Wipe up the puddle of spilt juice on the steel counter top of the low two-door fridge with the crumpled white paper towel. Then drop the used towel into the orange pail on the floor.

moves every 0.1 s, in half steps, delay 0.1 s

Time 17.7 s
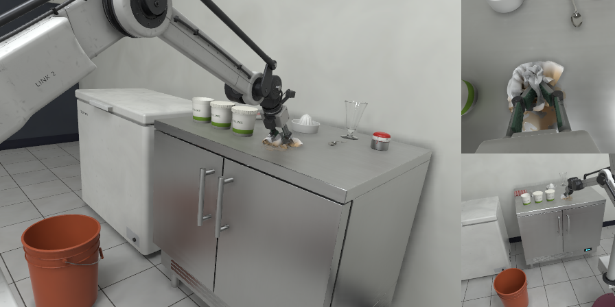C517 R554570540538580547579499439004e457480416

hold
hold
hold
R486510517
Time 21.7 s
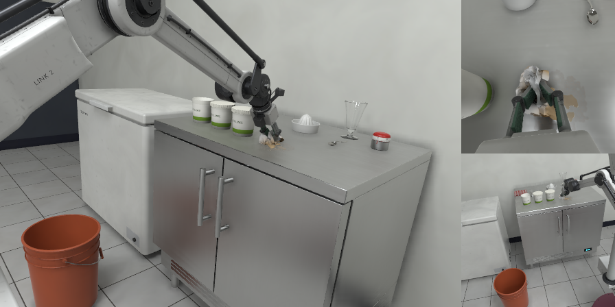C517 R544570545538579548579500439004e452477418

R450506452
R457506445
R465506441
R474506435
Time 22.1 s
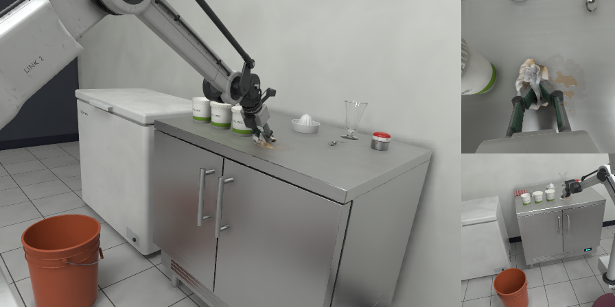C517 R536570537538579548579500439004e448469413

R482506433
R495506432
R504506436
R508506452
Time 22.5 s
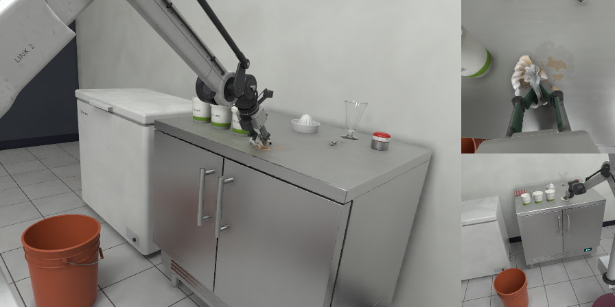C517 R534570528538579548579500439004e447464408

R507506471
R503506488
hold
hold
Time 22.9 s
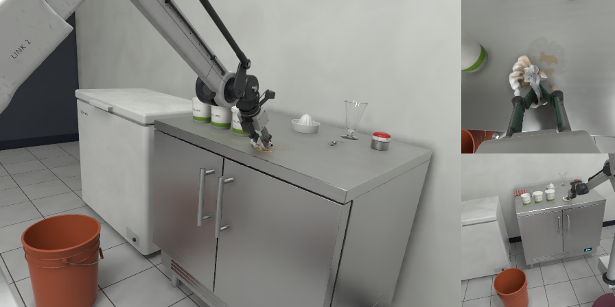C517 R535570523537579548579500439004e447461405

hold
hold
R515506484
R532506470
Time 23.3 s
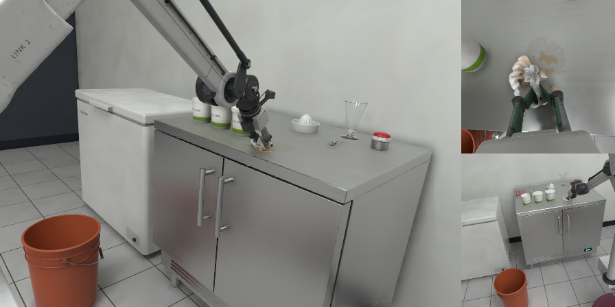C517 R535570523537579548579500439004e447461405

R551506467
R561506476
R567506494
R567506511
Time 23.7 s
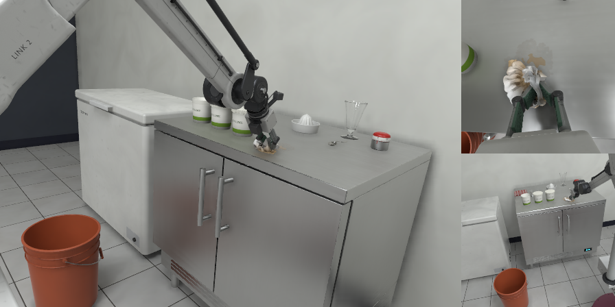C517 R542570518537580548579500439004e449461403

R566506527
R561506538
R555506548
R547506555
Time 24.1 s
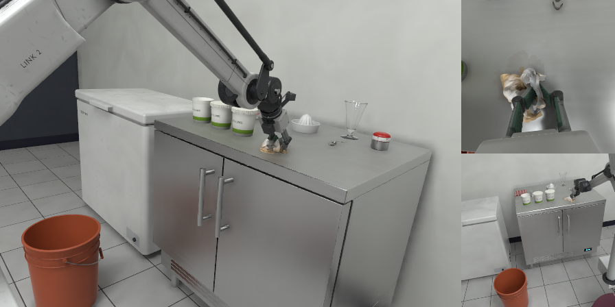C517 R553570523537580548579500439004e456468407

R537506560
R528506566
R517506569
R506506571
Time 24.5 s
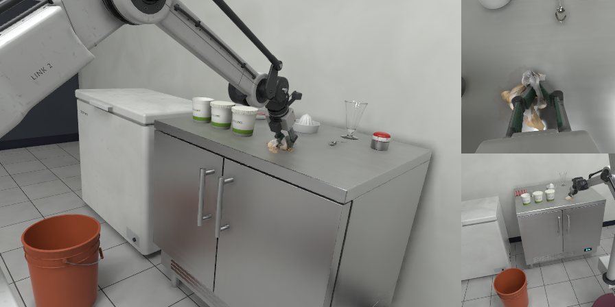C517 R558570532537580547579500439004e459477412

R491506571
R478506567
R460506553
R446506538
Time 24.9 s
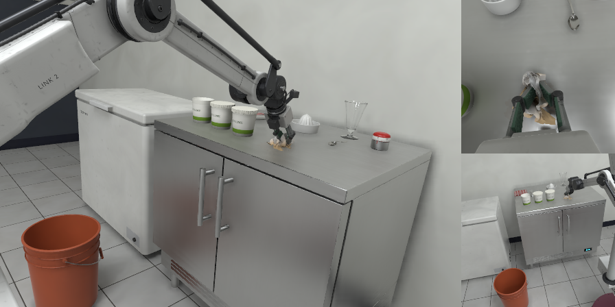C517 R556570542537580547579500439004e458482417

R438506517
R435506497
R438506478
R442506464
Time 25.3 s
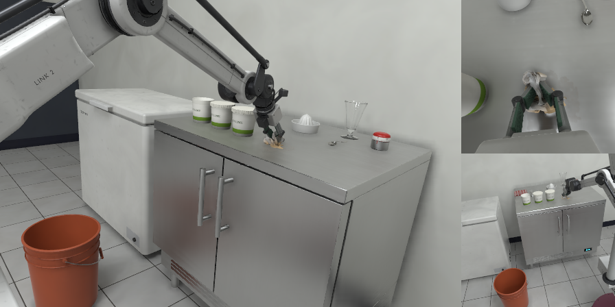C517 R546570543538579548579499439004e453477417

R453506452
R463506444
R473506439
R485506435
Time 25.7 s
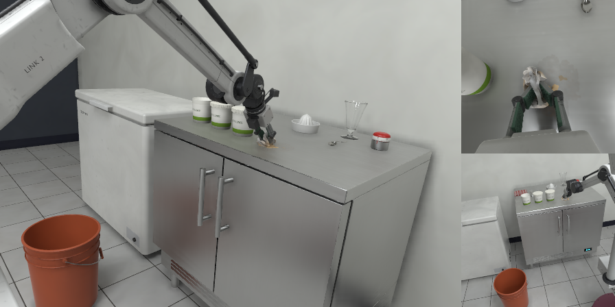C517 R539570535538579548579500439004e450469412

R504506436
R524506442
R544506459
R555506482
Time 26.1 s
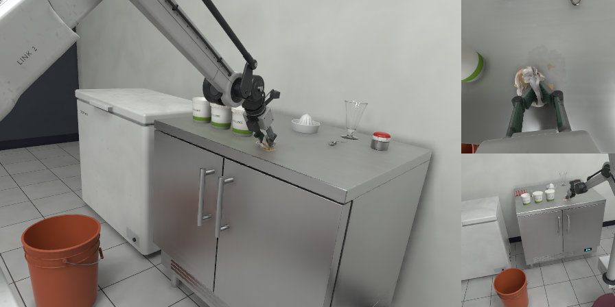C517 R540570526537579548579500439004e449465408

R560506506
R558506529
R546506547
R533506558
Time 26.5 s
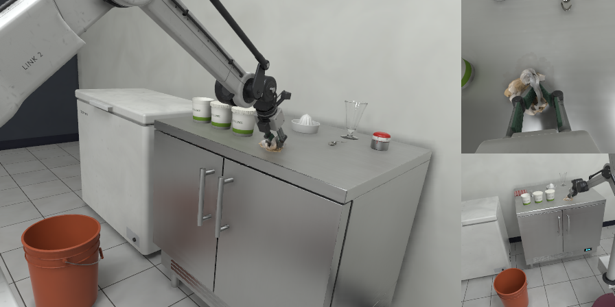C517 R550569528537580548579500439004e454470409

R510506562
R489506557
R466506533
R454502508
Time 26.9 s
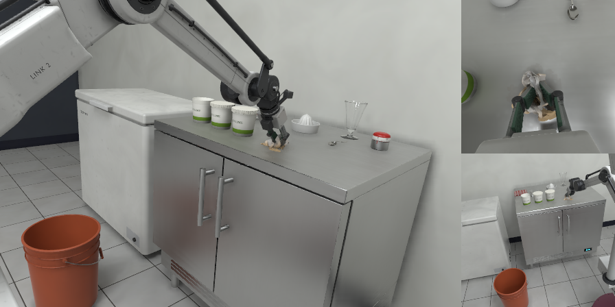C517 R550570536537580547579500439004e455475413

R459484490
R471458486
R489418488
R500386493
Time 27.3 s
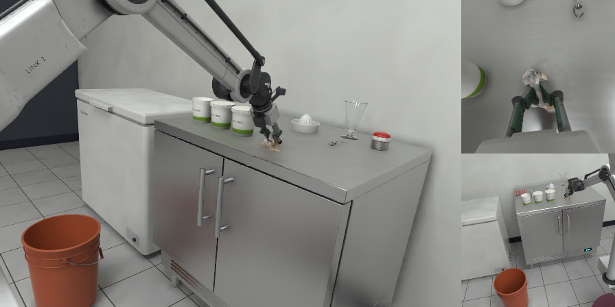C517 R545566535537580548579500439004e452471412

R511366495
R517360497
R517372497
R514396497
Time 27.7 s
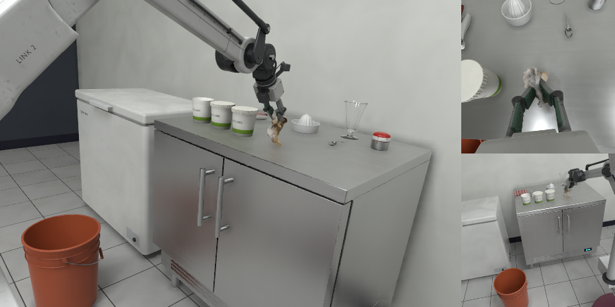C517 R546545534537580547579500439004e449464407

R508432498
hold
hold
hold
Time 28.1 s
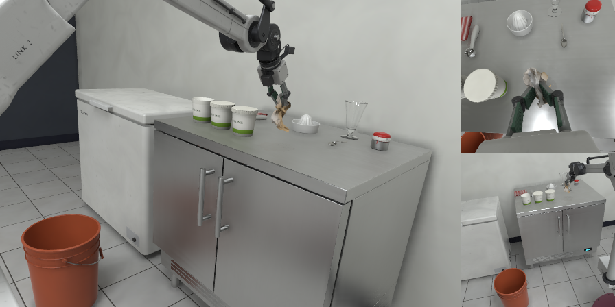C517 R547534534537580548579500439004e448461405

hold
hold
hold
hold
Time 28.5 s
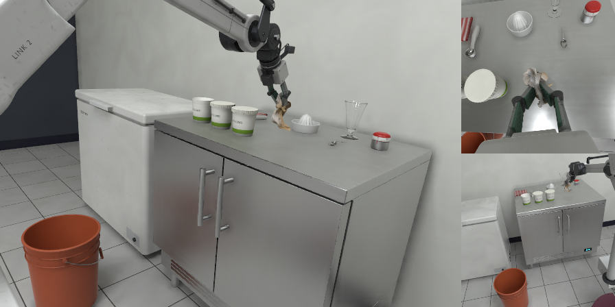C517 R547534534537580548579500439004e448461404

hold
hold
hold
hold
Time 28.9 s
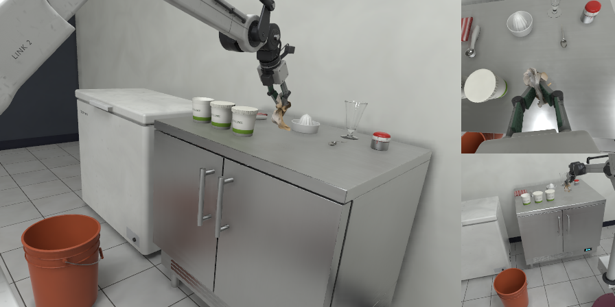C517 R547534534537580548579500439004e448461404

hold
hold
hold
hold
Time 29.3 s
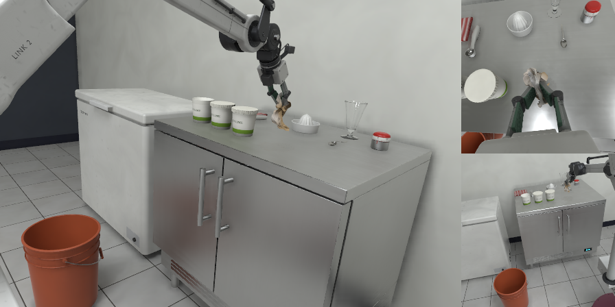C517 R547534534537580548579500439004e448461404

hold
hold
hold
hold
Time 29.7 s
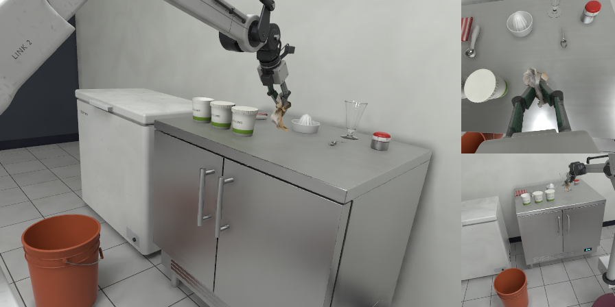C517 R547534534537580548579500439004e448461404

hold
hold
hold
hold
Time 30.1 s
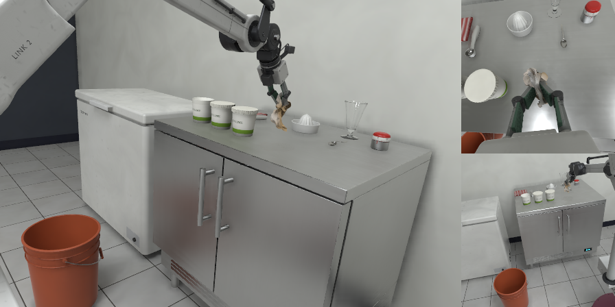C517 R547534534537580548579500439004e448461404

hold
hold
hold
hold
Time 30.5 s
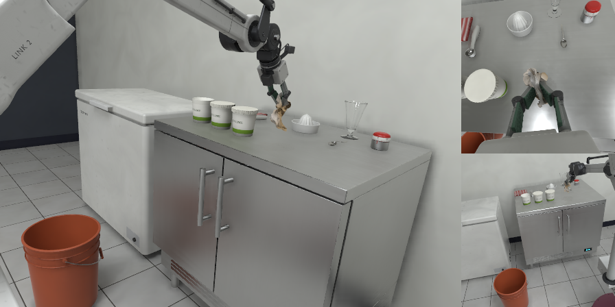C517 R547534534537580548579500439004e448461404

hold
hold
hold
hold
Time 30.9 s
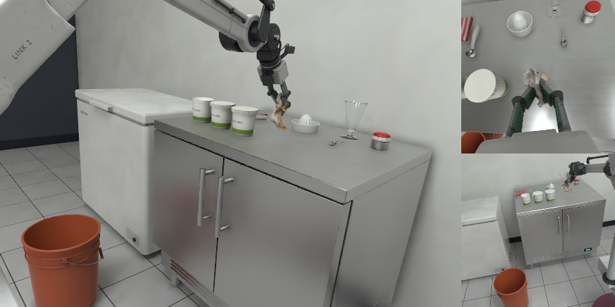C517 R547534534537580548579500439004e448461404

hold
hold
hold
hold
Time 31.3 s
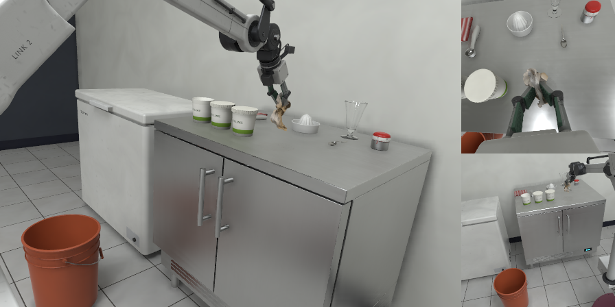C517 R547534534537580548579500439004e448461404

hold
hold
hold
hold
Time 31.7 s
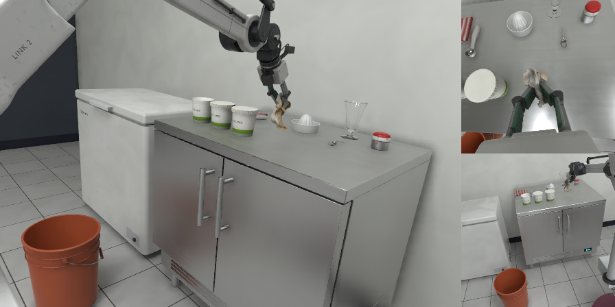C517 R547534534537580548579500439004e448461404

R467500500500496500500
R426500499499490502500
R381500498497486501500
R351502497496482502500
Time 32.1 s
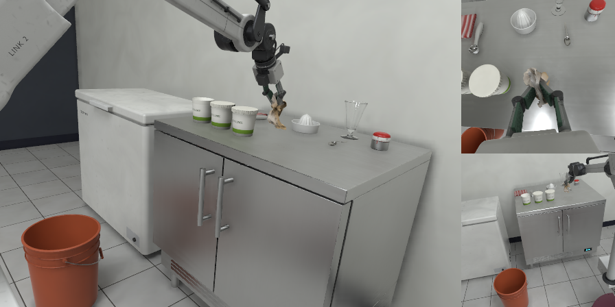C517 R538534534535580549581500442004e444457402

R334504498496480502500
R325504497496480502500
R322504497496480502500
R322506497496480502500
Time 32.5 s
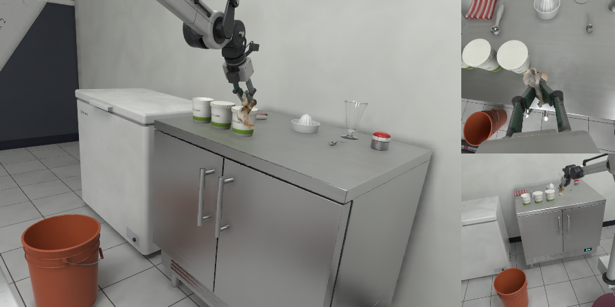C517 R511535534529581551587499451004e432448397

R321512499495478504500
R321518502495478504500
R324528506495478504500
R327538508495478504500
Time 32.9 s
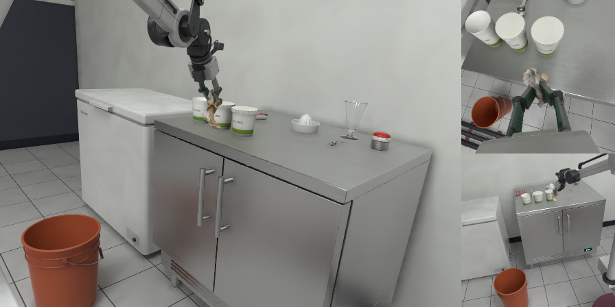C517 R482538534522582552592499461004e422443393

R329548512496476502500
R334560515496476502500
R336570519499476502500
R343580523499476502500
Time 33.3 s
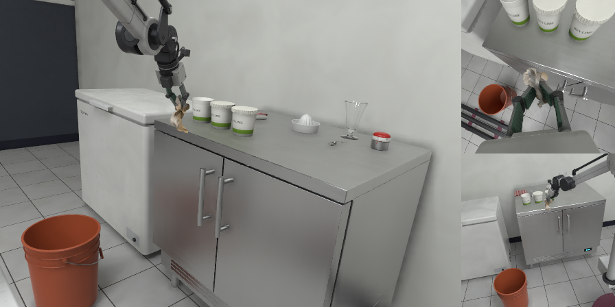C517 R459545536516583553596499472004e416442393

R348590527502476501500
R356600529502476501500
R362608531502476501500
R368614533501476503500
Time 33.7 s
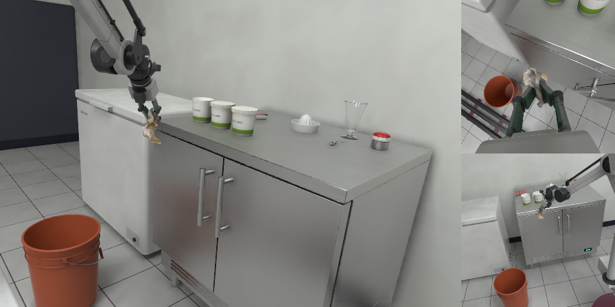C517 R435560541509583555599500485004e411445400

R371618535501478503500
R376620535500478500500
R376622535500478500500
R376622535500478500500
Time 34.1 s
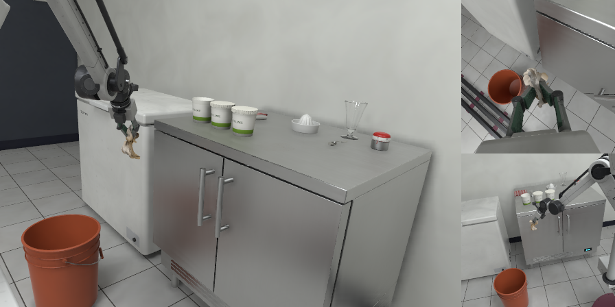C517 R412581547501582557600500498004e404456415

R374622534502478501500
R374622534502478501500
R376622535502476501500
R376622535502476501500
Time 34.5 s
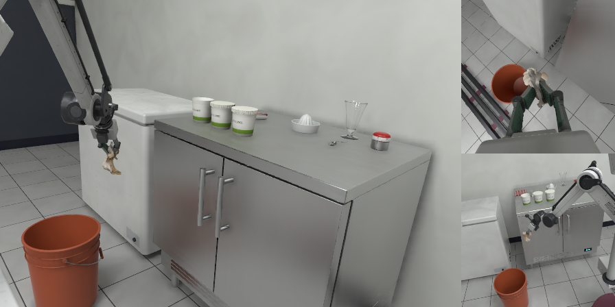C517 R394598552495582557600500509004e399466425

R376620535499478502500
R376620535500478500500
R374620534500478500500
R374622534502478501500
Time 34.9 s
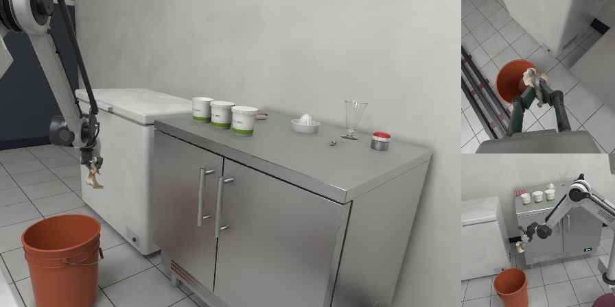C517 R372620559487582556597500523004e389486439

R376622535502478501500
R376622535502478501500
R380616533502478501500
R389608530502480501500
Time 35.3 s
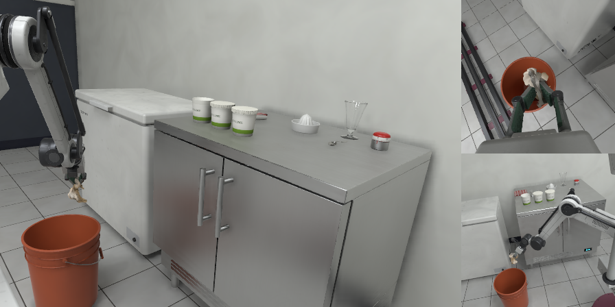C517 R352640565480581555594500535004e380506446

R407590525502482501500
R429570520502486501500
R456544512
R478522505500496500500
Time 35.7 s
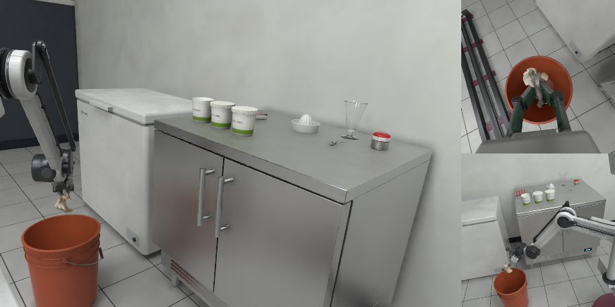C517 R339652569475581554591500542004e375519449

hold
hold
hold
hold
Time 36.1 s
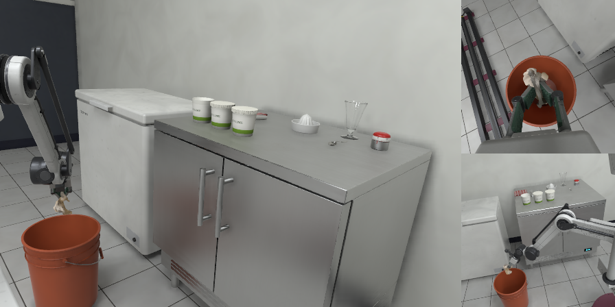C517 R338654569475581553590500543004e374523449

hold
hold
hold
R500508500e500508500
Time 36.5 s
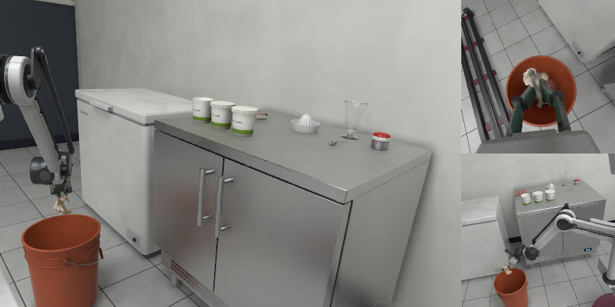C517 R338654569475581553590500543004e374523449

R500520500e500520500
R500538500e500538500
R500552500e500552500
R500566500e500564500
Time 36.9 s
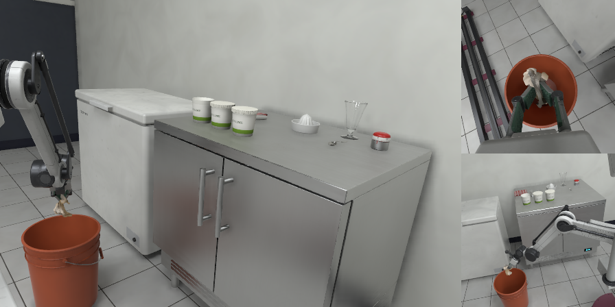C517 R338657569475581553590500543004e374526449

R500566500e499566502
R500566500e500566500
R500562500e500562500
R500558500e500560500
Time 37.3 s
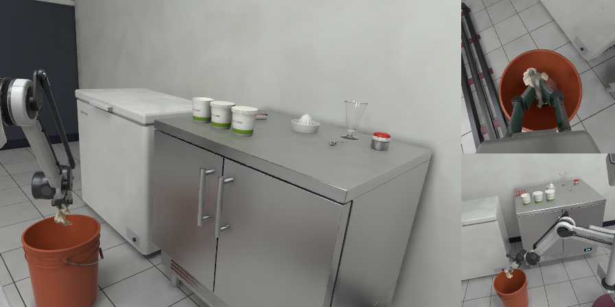C517 R338668569475581553590500543004e374536449

R500560500e500560500
R500560500e500562500
R500562500e500562500
R500560500e500560500
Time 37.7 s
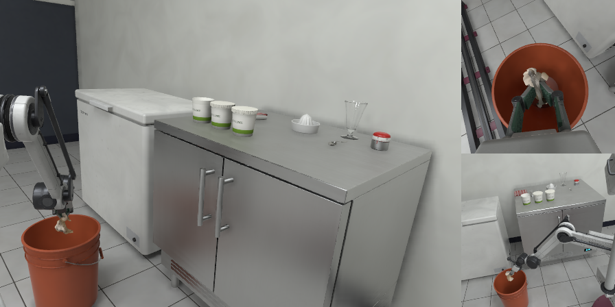C517 R338678569475581553590500543004e374546449

R500558500e500560500
R500560500e500560500
R500556500e500556500
R500546500e501548498
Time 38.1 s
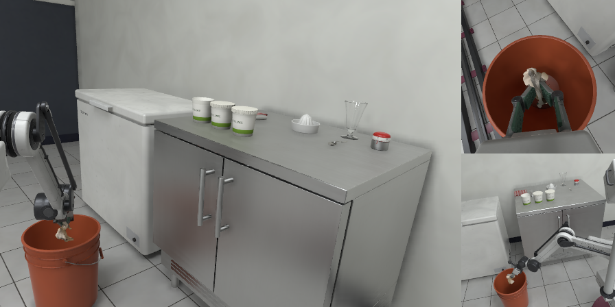C517 R338689569475581553590500543004e374558449

R500530500
hold
hold
hold
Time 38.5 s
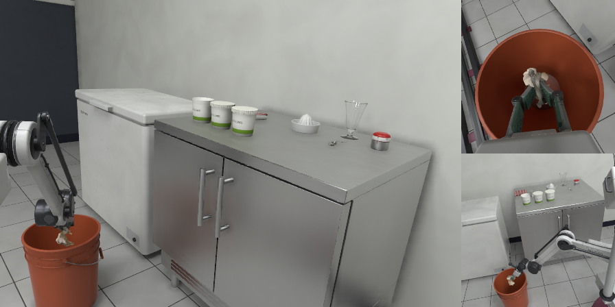C517 R338692569475581553590500543004e374561449

hold
R500502500500500500540
R500500500500500500540
R500500500500500500540
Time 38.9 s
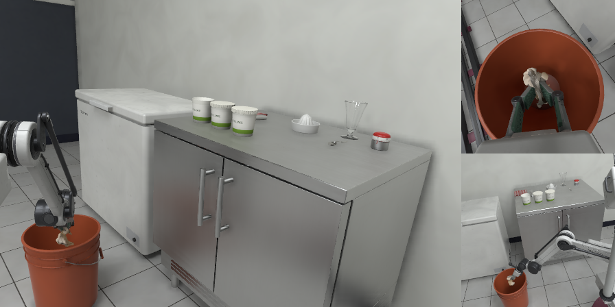C517 R338692569475581553590500543009e374562449

R500500500500500500540
R500500500500500500540
R500502500500500500540
R500502500500500500540
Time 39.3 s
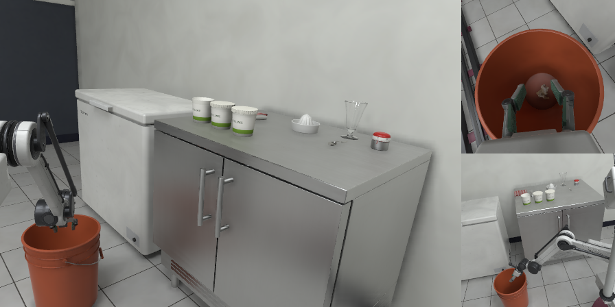C517 R338692569475581553590500543069e374562449

R500500500500500500540
R500500500500500500540
R500500500500500500528
hold
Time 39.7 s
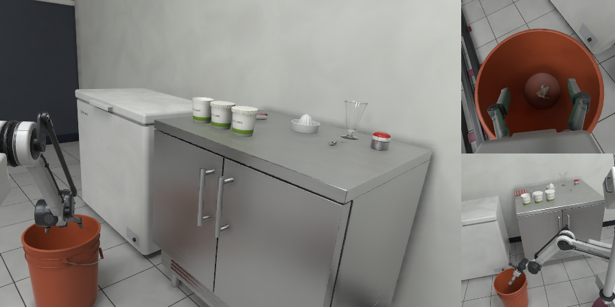C517 R338692569475581553590500543126e374562449

hold
hold
R501482498
R503458495
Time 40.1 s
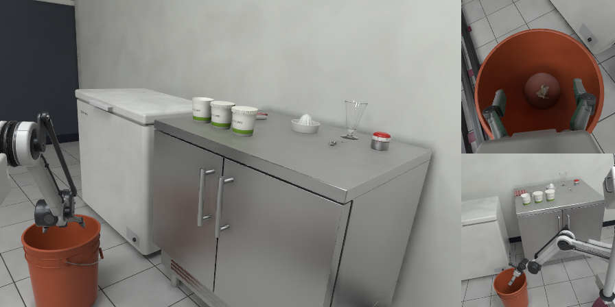C517 R338692569475581553590500543126e374562449

R507426490
R507402486
R508384484
R509376482
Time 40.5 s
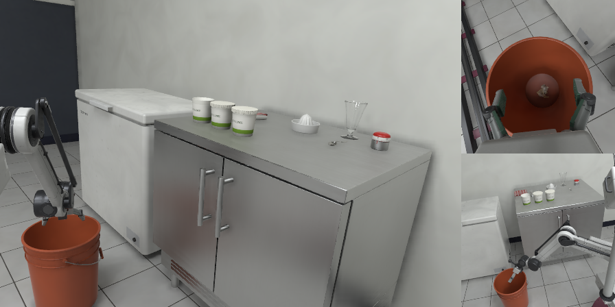C517 R339678567475581553590500543126e375548446

R509376482
R508380484
R507398486
R505420489
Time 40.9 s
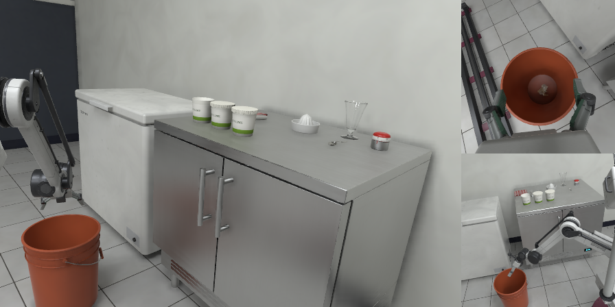C517 R340659565475581553590500543126e377531440

R503450492
hold
R501490498
hold
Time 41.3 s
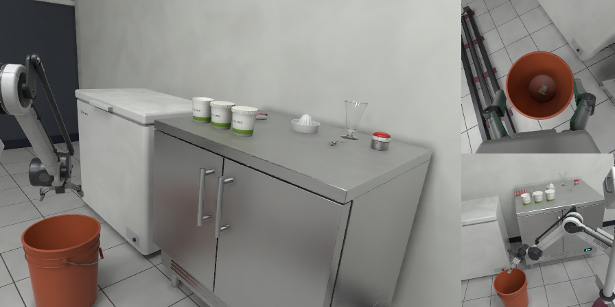C517 R340653564475581553590500543126e377527438

hold
hold
hold
hold
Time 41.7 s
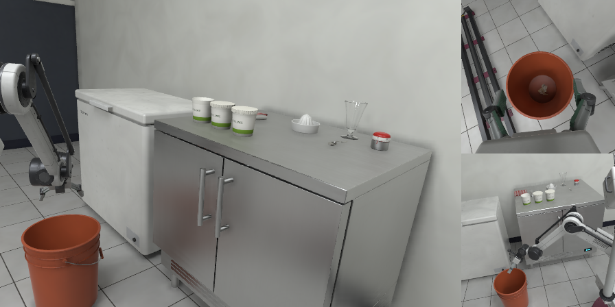C517 R341652564475581553590500543126e377526438

hold
hold
hold
hold
